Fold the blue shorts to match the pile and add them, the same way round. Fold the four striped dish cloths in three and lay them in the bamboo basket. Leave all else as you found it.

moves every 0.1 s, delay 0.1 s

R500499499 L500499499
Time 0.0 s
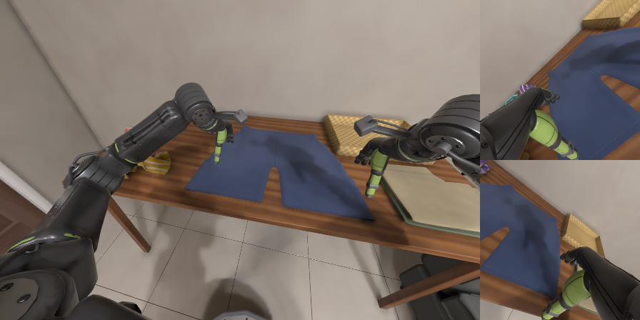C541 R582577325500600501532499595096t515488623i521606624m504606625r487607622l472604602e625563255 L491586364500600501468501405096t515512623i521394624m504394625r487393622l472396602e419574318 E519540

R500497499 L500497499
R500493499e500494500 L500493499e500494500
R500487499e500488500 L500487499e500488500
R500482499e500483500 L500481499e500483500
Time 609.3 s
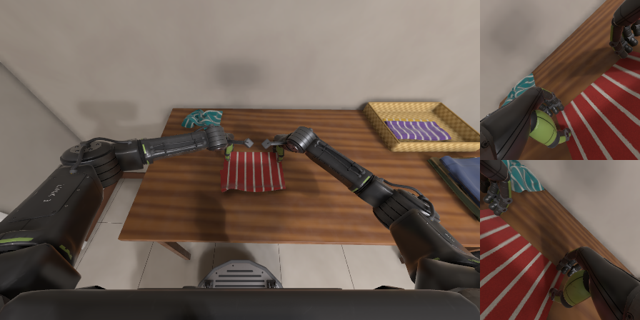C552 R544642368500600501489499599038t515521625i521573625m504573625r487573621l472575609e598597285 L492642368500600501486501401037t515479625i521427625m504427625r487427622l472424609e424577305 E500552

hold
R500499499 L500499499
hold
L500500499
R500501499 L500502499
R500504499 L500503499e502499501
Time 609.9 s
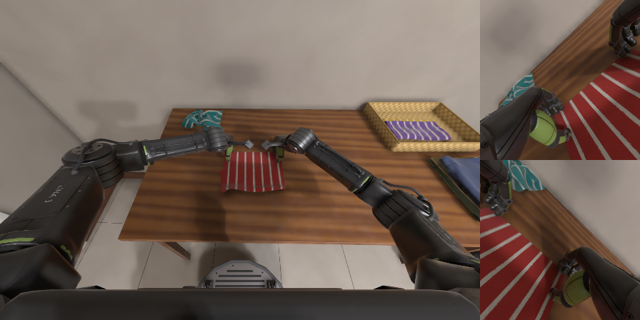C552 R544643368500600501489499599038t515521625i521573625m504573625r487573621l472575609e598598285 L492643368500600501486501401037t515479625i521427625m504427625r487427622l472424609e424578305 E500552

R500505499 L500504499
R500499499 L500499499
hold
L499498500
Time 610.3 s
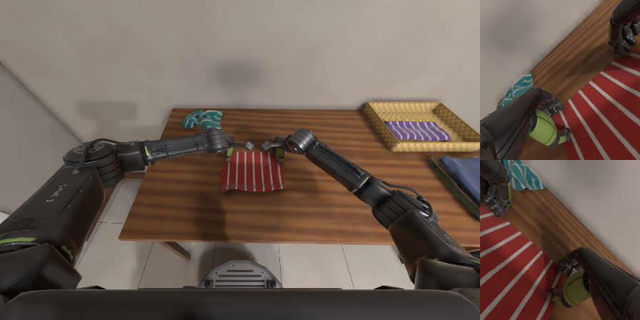C552 R544643368500600501489499599038t515521625i521573625m504573625r487573621l472575609e598598285 L493644368500600501486501401037t515479625i521427625m504427625r487427622l472424609e424577305 E500552

hold
R499499499
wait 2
R499500499
R499501499 L500501499
R500502499 L500502499
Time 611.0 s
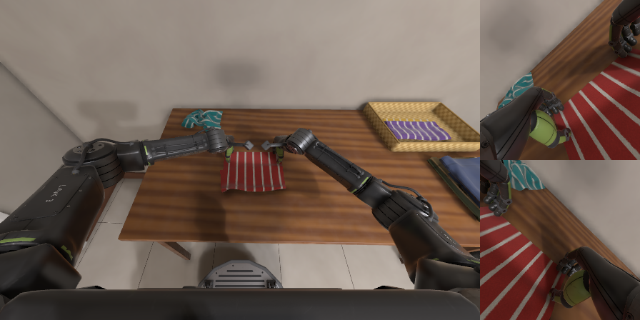C552 R544643368500600501489499599038t515520625i521573625m504573625r487573621l472576609e598598285 L492644368500600501486501401037t515479625i521427625m504427625r487427622l472424609e424577305 E500552

Rt501500499 L500503499
L500503499
R499503499 L499504499
hold
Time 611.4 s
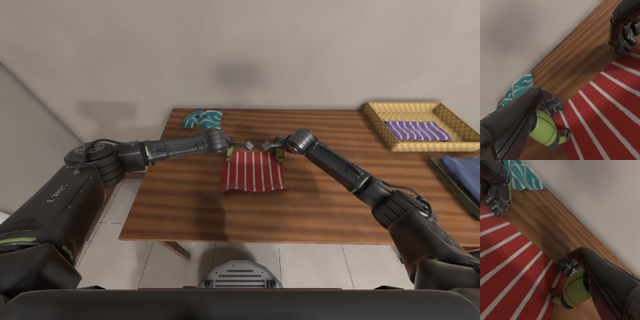C552 R544644368500600501489499599038t515520624i521573625m504573625r487573621l472575609e598598285 L492644369500600502486502401038t515480624i521427625m504427625r487427622l472424609e424578305 E500552

R500503499t500504500i500498500r500495500l500495500 L499503499m499500500
Rt501510499i500495500m500498500
Rt501515498i500493499m500497500
Rt501511498m500497500r500498500l500498500 L499503499500500500500
Rt500504500m500497500r500497500l500496500 Lt500499500
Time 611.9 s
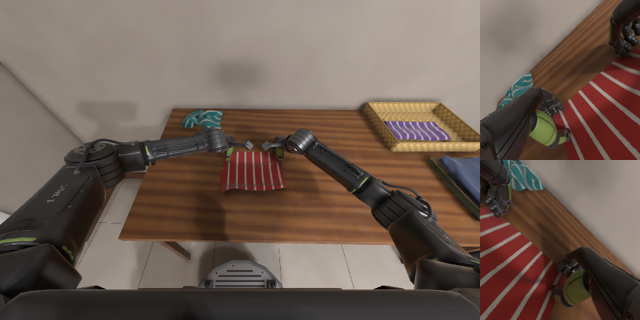C552 R544644369500600502489498599026t516529623i521569625m504571625r487568621l472571609e597598285 L493644369500600501486501401038t515480624i521427625m504427625r487427622l472424609e425578305 E500552

Rt499498501i500499500r500496500l500496500 Li499499500
Rt499496502l500497500
Rt499496501i500500501m500499501r500498500l500498500
R500503498500500500500t499496501r500498500l500498500 Lm501499501
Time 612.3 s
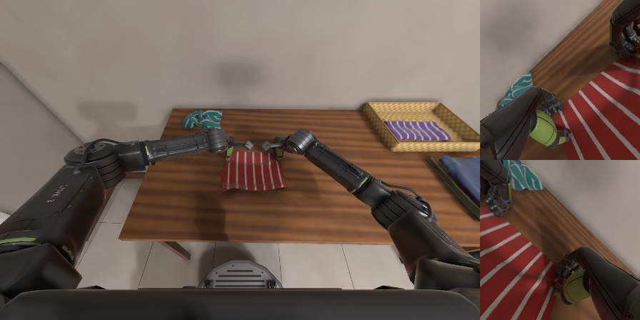C552 R544644369500600502489498599020t516532623i521566624m504569624r487565621l472567609e597598285 L493644369500600501486501401038t515480624i521427625m504427625r487427622l472424609e425578305 E500552

hold
Rm500499500r500498500l500498500 Li501499501
R500504498 L499503499499500500500t500498500m500499500
Rt500497501
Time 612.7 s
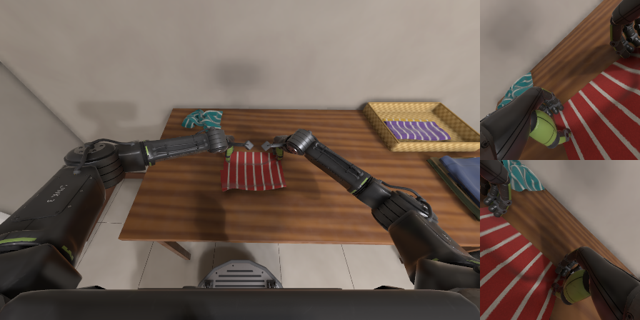C552 R544644369500600503489497599021t515531623i521566625m504568625r487562621l472565609e598598285 L492644369500600501486501401038t515480624i521427625m504427625r487427622l472424609e425578305 E500552

hold
L500503498i500499500
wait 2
Rt500499500i500499500m500499500 Lt500495500i500505500m500504500r500506500l500505500
Rt500504500i500497500m500498500 Lm500505500
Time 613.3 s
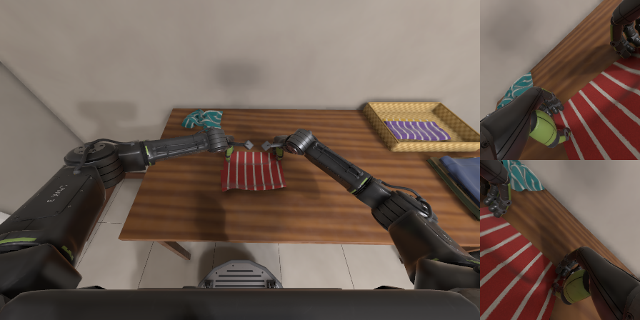C552 R544644369500600502489498599020t515531623i521565625m504567625r487562621l472564609e598598285 L492644369500600501486501401036t515478624i521427626m504427625r487427622l472424609e425578305 E500552

Rt501510497i500494498m500496499 Lt500495500i500506500m500505500r500506500l500505500
R500503497t501514496i500492498m500495499r500499500l501499500 Lt500495500i500506500m500505500r500506500l500505500
Ri500493498m500496499r500498500l501498500 Li500506500m500505500r500506500l500505500
R500503498 Lt500495500i500507500m500505500r500506500l501506500
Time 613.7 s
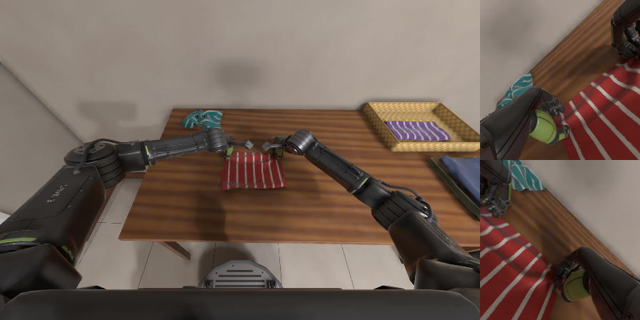C552 R544644368500600502489498599005t516541621i521560624m504563624r487561621l472563609e597598285 L493644369501600501486501401024t515472625i521433626m504434625r487436622l472432609e425578305 E500552

Rt500504499i500496499m500498500r500498500l500498500 Lt500495500i500507500m500505500r500506500l501506500
Rt500503499i500496499 Lt500495500i500507500m500505500r500506500l500506500
Rt500504499m500498500r500498500l500498500 Lt500495500i500507499m500505500r500506500l500505500
Ri500495499 Lt500495500i500508499m500505500r500506499l500505500
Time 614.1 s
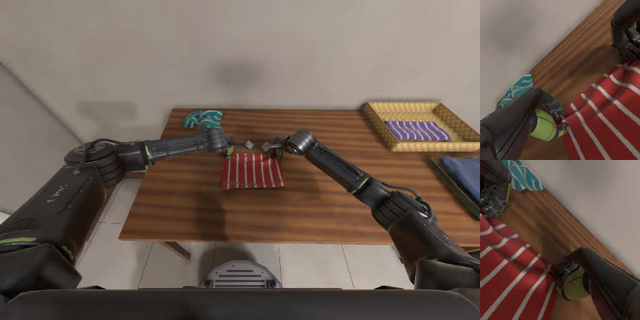C552 R544644368499600502489497599001t516543620i521558623m504560623r487559621l473561609e598598285 L493644369501600501486501401012t515467625i521441626m504440625r487443622l472439609e425578305 E500552

R500504498 Lt500494500i500507500m500505500r500506499l500506500
Rt500505499m500498500r500499500l500499500 Lt500494500i500506500m500505500r500506500l500506500
Ri500495499 Lt500493499i500508498m500505500r500505500l500506500
Ri500494499m500498500r500499500l500499500 Lt500491499m500506500l500506500
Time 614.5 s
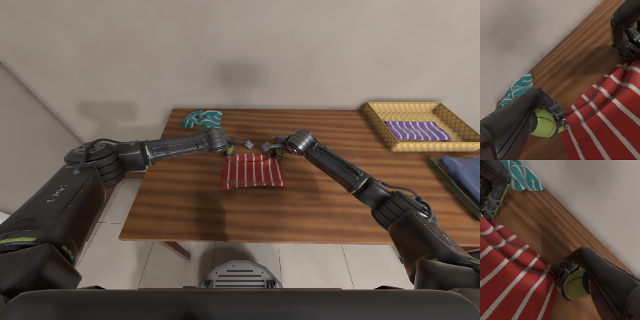C552 R544644369499600503489497599001t517543621i521558624m504560624r487557621l473559609e597598285 L493644369501600501486501401002t515463625i521447627m504445626r487451622l472446610e425578305 E500552

R500504498t500506498m500497500r500499500l500499500 Lt500496499i500504499m500504499
R500504498r500498500l500498500 Lt501489496i499508497m500503498
Ri499493498m500497499 Lt501482494i498512496m500505497
Rt500507497m500497499 L499503498t502476492i498514495m500506497
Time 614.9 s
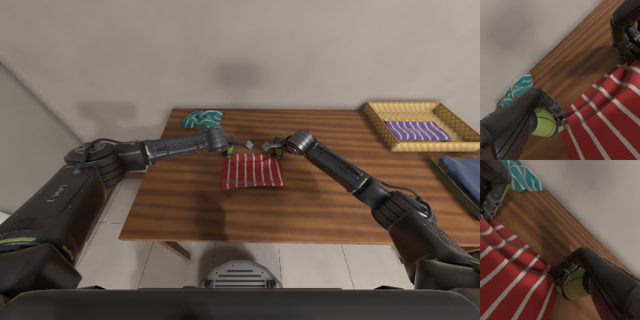C552 R544644369499600503489497599000t517543621i521557624m504559624r487556621l473557609e597598285 L493644369500600501486501401000t515462625i522449626m504448626r487453621l472451610e425578306 E500552

R501503498
R501503498t500508497i500493498m500497499r500499500 Lt502478492
R501504498
Rl500499500
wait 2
L499503499
R501503498
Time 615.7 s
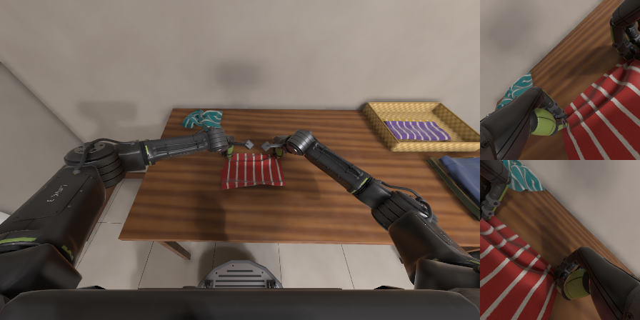C552 R544644369499600502489497599000t516543621i521557625m504558624r487554621l472556609e598598285 L493644369500600501486501401000t515461626i521450626m503449625r487453621l472452610e425578306 E500552

hold
Rm500497499
R501504498
hold
Ri500493498
hold
hold
Rt500509497r500499500
R500503498m501497499
Ri499492497
Rm500496499l500499500
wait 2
R501501498 L499500498
R501497497 L499496498501500500500
R501491497500500499500 L499490498
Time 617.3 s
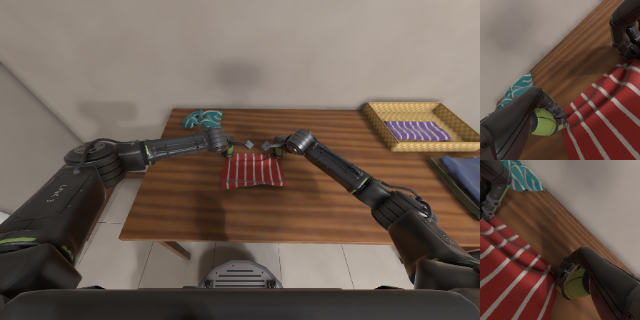C552 R544644369499600502489498599000t516543622i520557625m504558625r487553621l472555609e598598285 L493644369500600500486500401000t515461626i521450626m503449625r487453621l472452610e425577305 E500552

R500484497 L499483498502500501500
R500480496t501510496 L499480497
R500481496 L499481497501500500500
R500486497 L500485497501501500500
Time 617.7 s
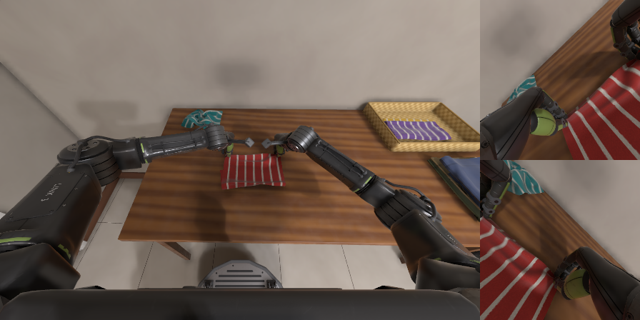C552 R544638367500600502489498599000t516542622i520557625m504557625r487553621l472555609e599597285 L492638368500600503486502401000t515461626i521450626m504450625r487453621l472452610e423575305 E500552

R499490499 L500490498
hold
R499497499501499500500
hold
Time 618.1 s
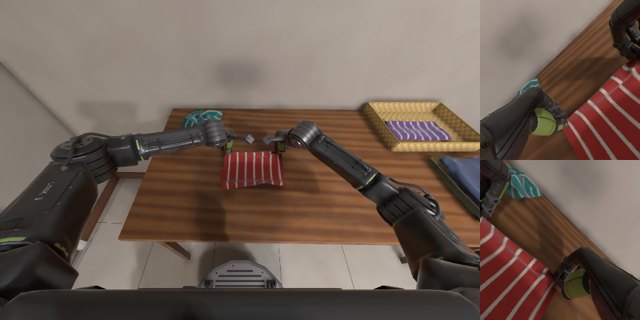C552 R544634367500600502489498599000t516542622i520557625m504557625r487553621l472555609e599596286 L492634367500600503485503401000t515461626i521450626m504450625r487453621l472452610e422574305 E500552

hold
hold
R500496498 L499495498
R500491495 L500490495501500500500
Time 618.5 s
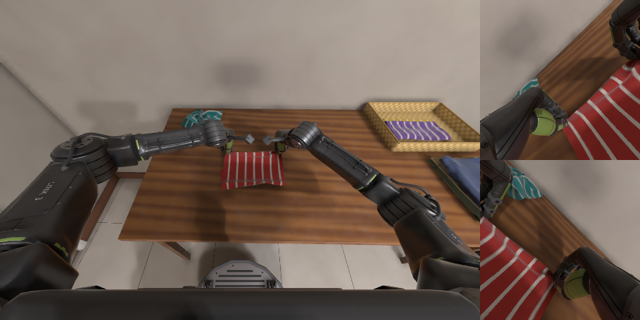C552 R544634366500600503488497599000t516542622i520557625m504557625r487553621l472555609e600596285 L492634367500600503485503401000t515461626i521450626m504450625r487453621l472452610e422574305 E500552

R500482492501500500500 L500482492502500500500
R500476489502500500500 L500477489e492488500
R500473487502500500500 L500473487502500500500e491486500
R500472486502499500500 L500472486502501500500e492487500
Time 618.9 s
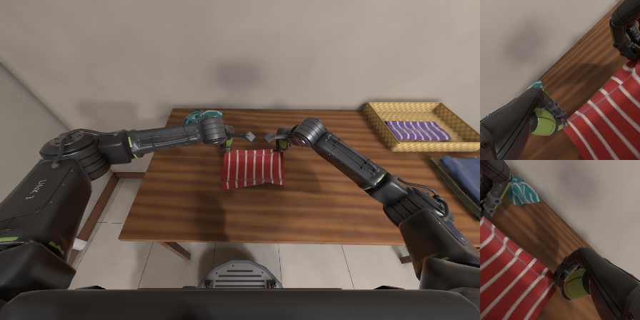C552 R544626363500600505488495599000t516542622i520557625m504557625r487553621l472555609e602594285 L493626364500600506485505401000t515461626i521450626m504450625r487453621l472452610e419571305 E500552

R500472487502499500500 L500472486e493488500
R500472487 L500473486501500499500e494487500
R500472487501500500500 L500472486502500499500e496488500
R500471486502500499500 L500472486502501500500
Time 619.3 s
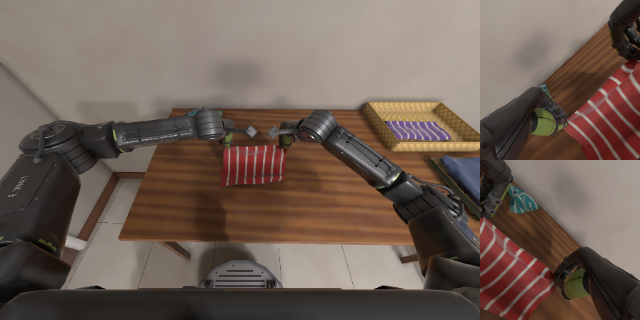C552 R544615357500600508487492599000t516542622i520557625m504557625r487553621l472555609e605591284 L493614358501600508485508402000t515461626i521450626m504450625r487453621l472452610e416565305 E500552

R500472486502499500500 L501472486
R501472486502499500500 L501472486501500500500
R501472486 L501472486502500500500
R500472485501500500500 L501473485
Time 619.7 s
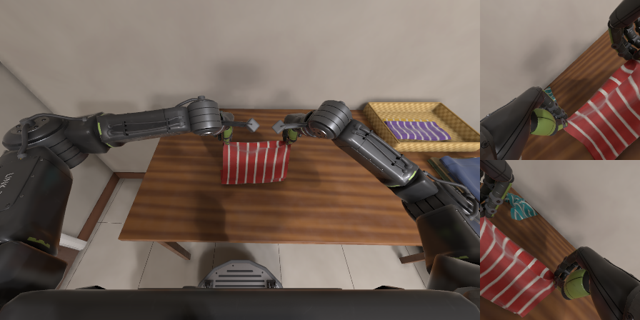C552 R544603352500599511487489599000t516542622i520557625m504557625r487553621l472555609e608587285 L493603353501599511484511402000t515461626i521450626m504450624r487453621l472452610e414560305 E500552

R500472486 L500472485501500500500
R501472486501500500500 L500472485501500500500e501485501
R501472486502500500500 L501473486502500500500e500483501
R501473486e504486505 L501472486
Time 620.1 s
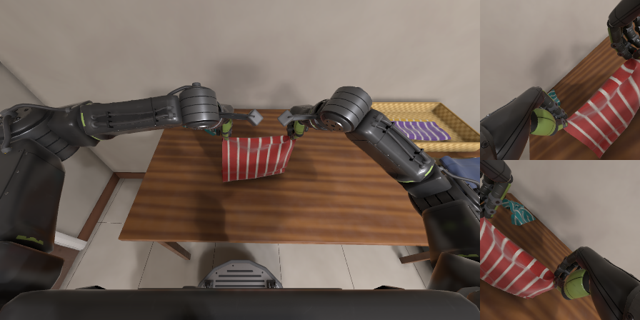C552 R545592346500599513487487598000t516542622i520557625m504557625r487553621l472555609e609583286 L494591347501599513484513402000t515461626i521450626m504450624r487453621l472452610e413555305 E500552

R500472485501500499500 L501472485501500500500
R500471485 L501472485
R500472486501500500500e500484507 L500473485501500501500
R500472486502500500500e507476504 L500472486502500501500
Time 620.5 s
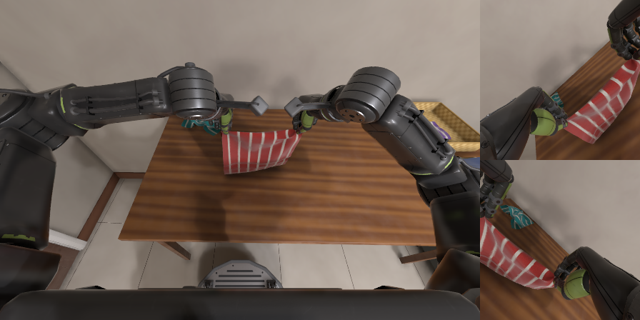C552 R545580340501599515487485598000t516542622i520557625m504557625r487553621l472555609e610577289 L494579341501599515484515402000t515461626i521450626m504450624r487453621l472452610e413548305 E500552

R500473486e509472503 L500473486
R500474487501500500500e508473502 L500475487501500500500
R500481490e505480501 L500482490
R500488494e503485500 L500488493
